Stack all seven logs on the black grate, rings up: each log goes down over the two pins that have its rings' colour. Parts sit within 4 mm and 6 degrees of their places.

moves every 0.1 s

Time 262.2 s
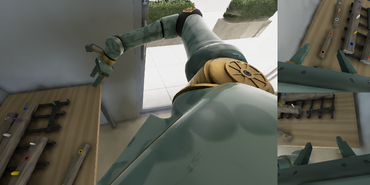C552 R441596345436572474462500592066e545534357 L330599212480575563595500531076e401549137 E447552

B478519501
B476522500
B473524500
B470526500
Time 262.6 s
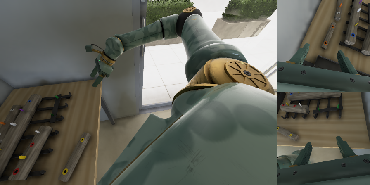C552 R441596345436572474462500592066e545534357 L330599212480575563595500531076e401549137 E447552

B468528501
B466531501
B464533501
B462534501
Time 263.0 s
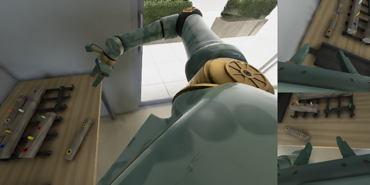C552 R441596345436572474462500592066e545534357 L330599212480575563595500531076e401549137 E447552

B460535501
B459536501
B458537501
B458538501
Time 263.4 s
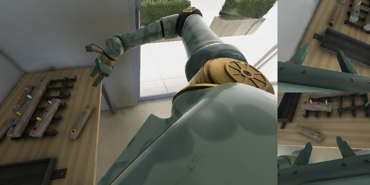C552 R441595345435572474462500592066e545534357 L330599212480575563595500531076e401549137 E447552

B457539501
B456539501
B456539501
B456539501
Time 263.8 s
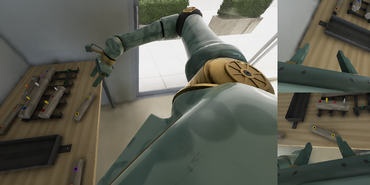C552 R441595345435572474462500592066e545534358 L330599212480575563595500531076e401549137 E447552

B457538501
B457538501
B458537501
B459537501
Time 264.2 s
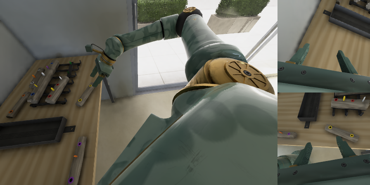C552 R441595345435572474462500592066e545534357 L330599212480575563595500531076e401549137 E447552

B460535501
B462534501
B464532501
B466530501
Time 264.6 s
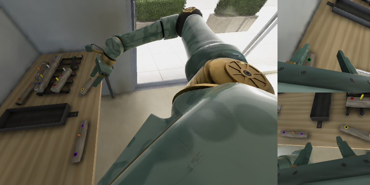C552 R441595345435572474462500592066e545534355 L330599212480575563595500531076e401549135 E447552

B468528501
B471526501
B473524500
B476522500
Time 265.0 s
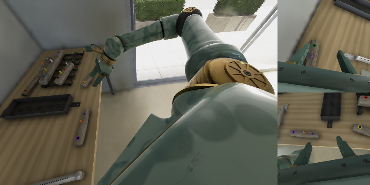C552 R441595345435572474462499592066e545534358 L330599212480575563595500531076e401549137 E447552

B479519500
B481517501
B484514501
B488511500
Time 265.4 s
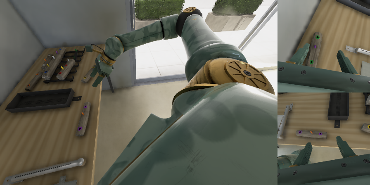C552 R441595345435572474462500592066e545534358 L330599212480575563595500531076e401549137 E447552

B491508500
B494505500
hold
hold
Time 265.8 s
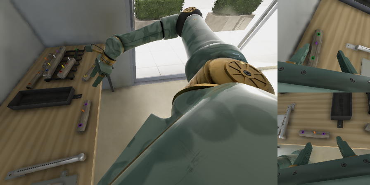C552 R441595345435572474462499592066e545534358 L330599212480575563595500531076e401549137 E447552

hold
hold
hold
E501500
